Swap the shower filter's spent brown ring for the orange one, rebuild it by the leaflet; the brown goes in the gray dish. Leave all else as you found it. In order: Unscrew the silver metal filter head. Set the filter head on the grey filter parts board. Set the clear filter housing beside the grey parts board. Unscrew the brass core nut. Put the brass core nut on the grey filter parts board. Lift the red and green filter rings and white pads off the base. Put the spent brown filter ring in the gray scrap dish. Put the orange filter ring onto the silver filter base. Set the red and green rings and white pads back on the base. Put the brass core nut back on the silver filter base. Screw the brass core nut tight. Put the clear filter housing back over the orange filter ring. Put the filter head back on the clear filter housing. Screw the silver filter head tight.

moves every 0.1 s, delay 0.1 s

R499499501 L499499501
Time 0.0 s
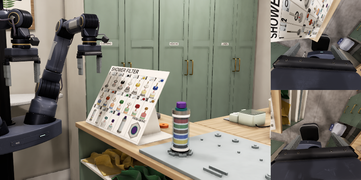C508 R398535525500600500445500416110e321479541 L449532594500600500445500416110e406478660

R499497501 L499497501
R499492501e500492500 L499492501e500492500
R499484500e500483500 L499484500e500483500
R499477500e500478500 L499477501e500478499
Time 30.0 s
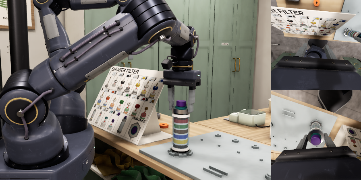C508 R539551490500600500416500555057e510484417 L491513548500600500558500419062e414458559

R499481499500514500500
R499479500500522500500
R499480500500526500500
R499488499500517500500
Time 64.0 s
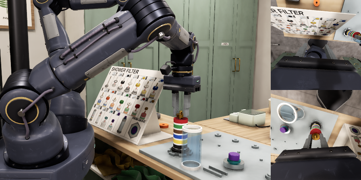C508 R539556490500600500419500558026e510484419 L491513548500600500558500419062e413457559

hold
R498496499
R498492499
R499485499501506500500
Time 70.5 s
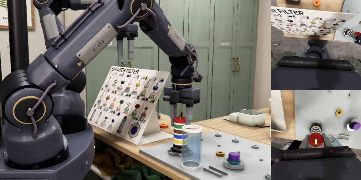C508 R539566490500600500577500436044e499472432 L491513548500600500558500419062e414458559

R499500499500500500490
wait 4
R499493499
R499485499
R499474499
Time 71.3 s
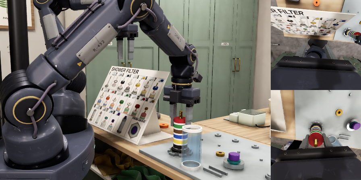C508 R539564490500600500577500436044e498471431 L491513548500600500558500419062e414458559

R499466499
R499465500
R499469500
R499481499
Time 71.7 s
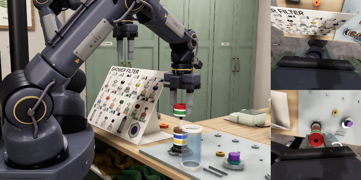C508 R539551490500600500577500436044e495467430 L491513548500600500558500419062e414458559

hold
hold
hold
hold
R508499487 L508505487
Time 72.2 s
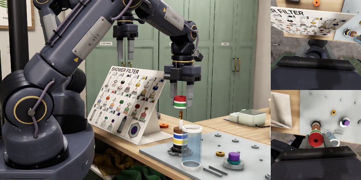C508 R539548490500600500577500436044e494466429 L491513548500600500558500419062e414458559

R518498474 L518512475
R527498464 L526517465
R530498460 L529519461
R530498459 L529519460
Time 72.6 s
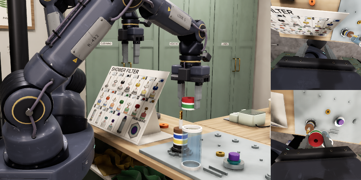C508 R548548479500600500577501436044e496468423 L500519537500600500558500419062e427453556

R530497459 L529519460
R531497459 L530520459
R531498459 L531520459
R531498459 L531520460
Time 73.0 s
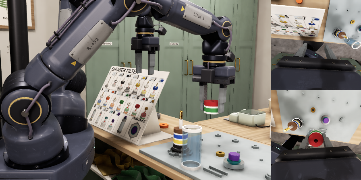C508 R561547462499600500577501436044e500471417 L513527521500600500558501419062e446450550

R530498459 L531520459
R525498466 L530519460
R520498473 L530520460
R511499485 L529523462
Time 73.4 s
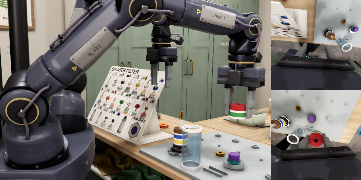C508 R574546446499600500577501436044e504477413 L527536504499600500558501419062e465451539

R503499494 L527528465
L520537474
L512545484
L506547494
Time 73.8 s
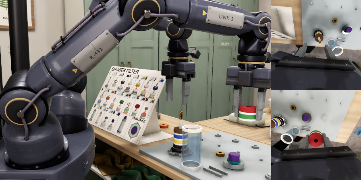C508 R576546444500600500577500436044e504477413 L537550491499600500558501419062e481457529

L502543499
L499532501
L499520501
L498509501
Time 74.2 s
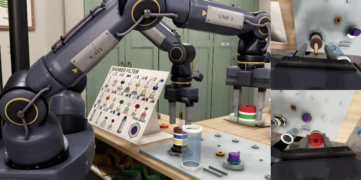C508 R576546444500600500577500436044e504477413 L538567490500600500558500419062e487461525

hold
L499499500
hold
hold
hold
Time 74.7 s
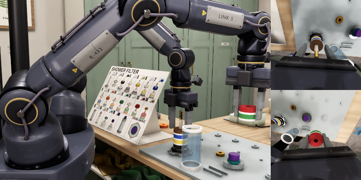C508 R576546444500600500577500436044e504477413 L538568490500600500558500419062e487461525

hold
R499499502 L500499501
hold
L499500501
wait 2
L500499500500500500494
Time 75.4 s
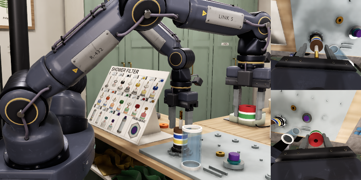C508 R576546444500600500577500436044e504477413 L538568490500600500558500419062e488461525

L501500500500500500460
L500500500500500500460
L499499500500500500460
R498499500 L499499500500500500460
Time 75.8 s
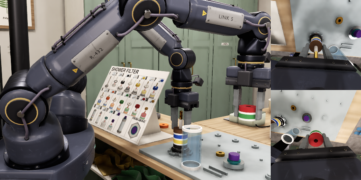C508 R576546444500600500577500436044e504477413 L539569490500600500558500419045e488461525

L499499500500500500490
L499499500500500500490
L499499500500500500490
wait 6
L499492500
L499482500
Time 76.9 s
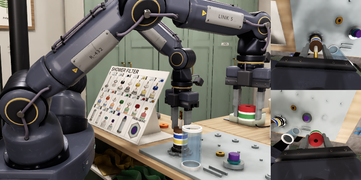C508 R576546444500600500577500436044e504477413 L539568490500600500558500419045e487461525

L499469500
L499460500
L499459500
L498465500
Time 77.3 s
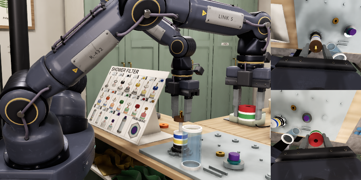C508 R576546444500600500577500436044e504477413 L539555490500600500558500419045e481457528

L499478500
L499492500
hold
hold
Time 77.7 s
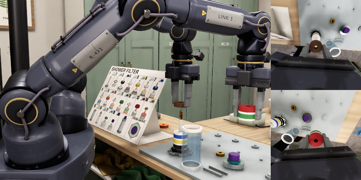C508 R576546444500600500577500436044e504477413 L539547490500600500558500419045e479456529

hold
L508499514
L518498528
L525498539
L528499545
